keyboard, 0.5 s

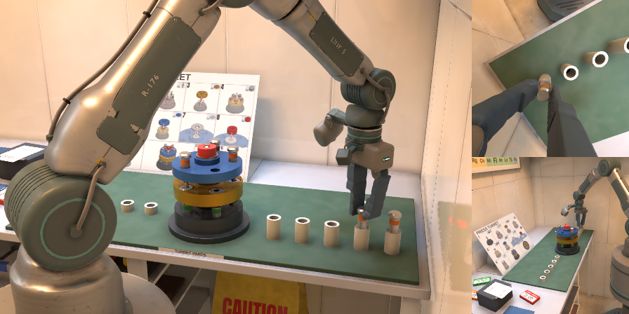R 240 465 986, 0 100 1, -52 -1 85, 24. Base. Camera 556, 0 34 94, 100 1 0

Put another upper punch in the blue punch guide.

> a7 r87 q7 x9
